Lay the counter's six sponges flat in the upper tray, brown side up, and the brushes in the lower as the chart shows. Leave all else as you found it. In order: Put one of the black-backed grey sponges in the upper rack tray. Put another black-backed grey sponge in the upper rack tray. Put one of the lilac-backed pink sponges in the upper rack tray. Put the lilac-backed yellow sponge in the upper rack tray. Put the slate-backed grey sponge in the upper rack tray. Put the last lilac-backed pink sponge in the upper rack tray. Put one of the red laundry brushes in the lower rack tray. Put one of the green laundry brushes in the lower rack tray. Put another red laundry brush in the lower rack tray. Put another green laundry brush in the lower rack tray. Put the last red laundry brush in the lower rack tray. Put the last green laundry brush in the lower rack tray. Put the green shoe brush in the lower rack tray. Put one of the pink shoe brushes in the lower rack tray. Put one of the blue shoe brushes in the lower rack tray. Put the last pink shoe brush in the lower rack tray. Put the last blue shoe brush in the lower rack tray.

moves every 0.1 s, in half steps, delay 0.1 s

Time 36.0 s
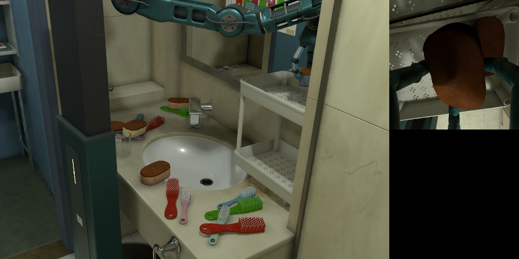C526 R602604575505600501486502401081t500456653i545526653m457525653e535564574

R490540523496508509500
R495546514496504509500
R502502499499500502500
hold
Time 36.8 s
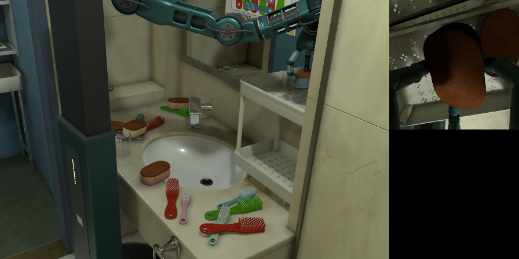C526 R600607578503600501481502402081t500456653i545526653m457525653e535571576

R501498502501500502500
R499494498504502501500
R497488495509504502500
R494484491515504502500
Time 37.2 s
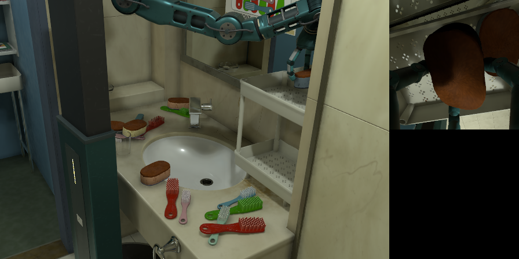C526 R600607578503600503480504402081t500456653i545526653m457525653e535570576

R492486492515502502500
R494508500509500502500
R498530509
R503542510501500502500
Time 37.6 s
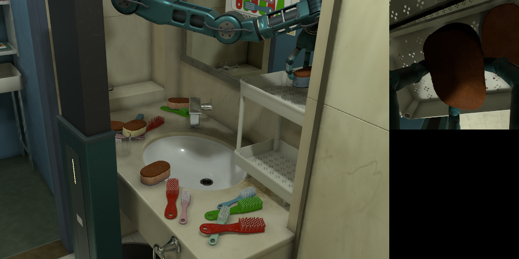C526 R598606577501599512479512403081t500456653i545526653m457525653e534569572

R503546505
R500548500
R498548499
R499540498
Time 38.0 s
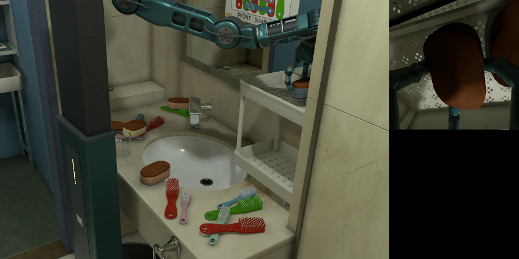C526 R599617578500599512479512403081t500456653i545526653m457525653e533573573

R503532497
R505522497499500498500
R507514494
R506508492
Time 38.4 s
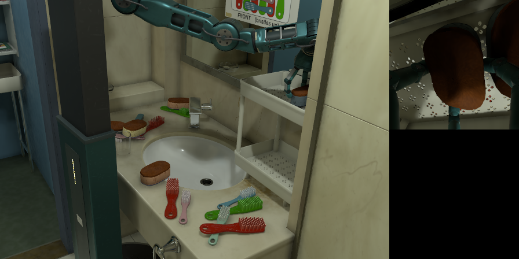C526 R600622577502599511479511403080t500456653i544525653m456525653e533575573

R506504490
R506504490
R504504491
R502504491
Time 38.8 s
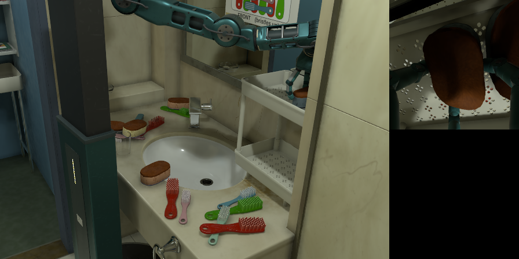C526 R601623576502599511479511403080t500456653i544525653m456525653e533571573

R502502493
R500502494
R500504494
hold
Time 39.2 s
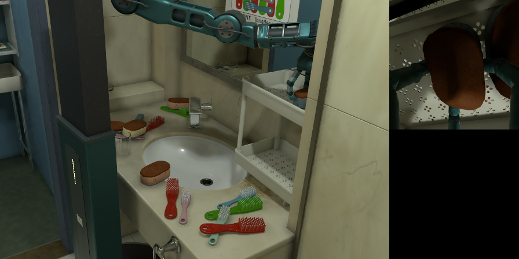C526 R601623575502599511479511403080t500456653i544525653m456525653e534568572

hold
hold
R498504501
R497504503
R495504505
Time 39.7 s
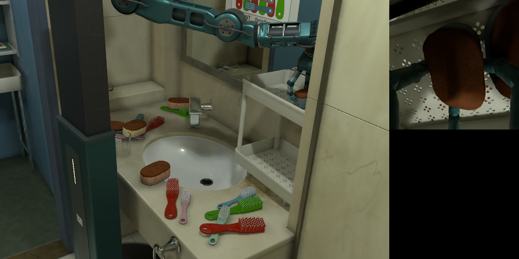C526 R601623574502599511479511403080t500456653i544525653m456525653e534567571

R494504508
R494504508
R493502506
R495502505
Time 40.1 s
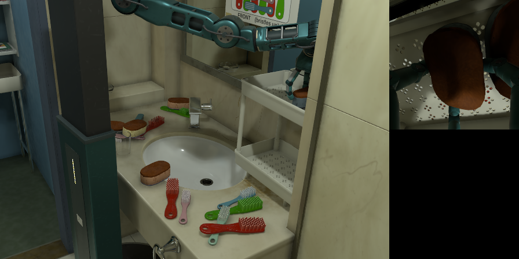C526 R600623576502599511479511403080t500456653i544525653m456525653e533573572

R497502503
R497500503
R498498501
R498498501
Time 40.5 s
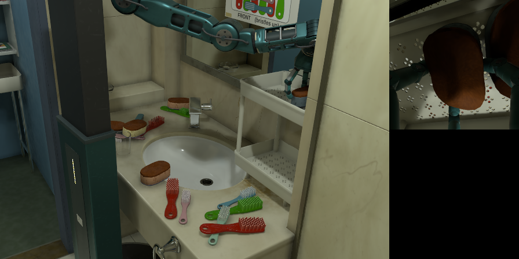C526 R600622577502599511479511403080t500456653i544525653m456525653e532575573

hold
hold
hold
R500498500
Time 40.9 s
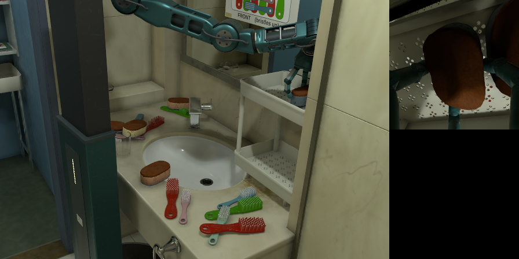C526 R599622577502599511479511403080t500456653i544525653m456525653e532576573

R502496499
R503496497
R502498493
R504500491
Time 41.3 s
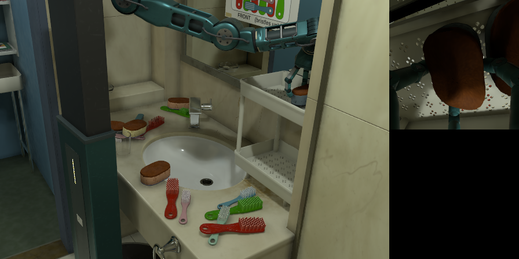C526 R600621577502599511479511403080t500456653i544525653m456525653e533574573

R508500490
R508500490501500502500
R506502490
hold
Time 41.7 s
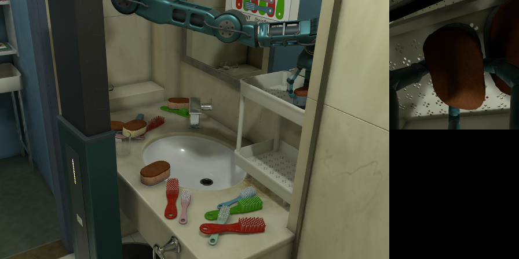C526 R601621575501599512479511403080t500456653i544525653m456525653e534568572

hold
hold
hold
R501504502
R499506502
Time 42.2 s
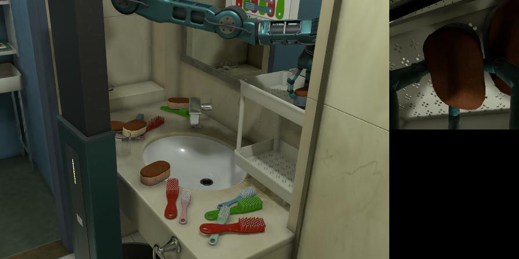C526 R601621574501599511479511403080t500456653i544525653m456525653e534565571

R499510504
R499510504
hold
hold
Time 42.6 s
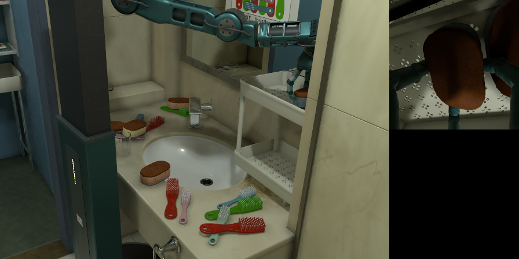C526 R601622575501599511479511403080t500456653i544525653m456525653e534567572

hold
Rt500501499i496498499m504498499
R498504501t500495500i501500500m499500500
Rt500489500i506503500m495503500
Rt500488500i507504500m494504500
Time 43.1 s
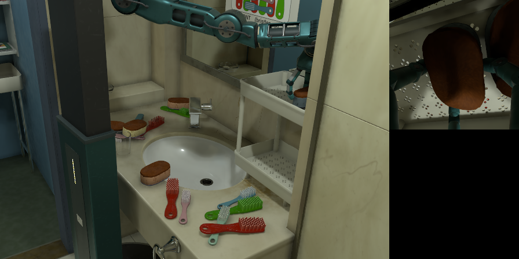C526 R601623575501599511479511403085t500452653i545526653m454526653e534568572

Rt500490499i507504500m495503499
Rt500495499
Rt500499500i506503500
Ri505503499
